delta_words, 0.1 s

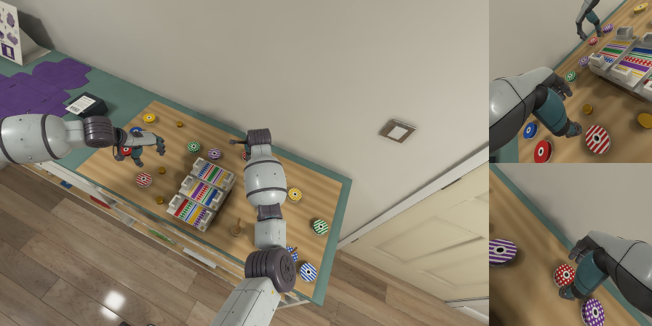R 115 882 681, 0 100 0, 11 0 99, 73, tips 22 11 154, 30 104 154, 5 105 155. L -307 828 572, 0 100 0, -69 0 -72, 73, tips 21 -11 153, 30 -105 155, 5 -105 155. Base. Camera 944, 9 82 57, 99 -10 0

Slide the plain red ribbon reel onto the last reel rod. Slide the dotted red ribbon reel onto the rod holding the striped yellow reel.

R down 1 tipaway 0 open 1t500500500i500500500m500500500 L left 50 down 11 away 31 ccw 2 open 1t500500500i500500500m500500500 B500500500
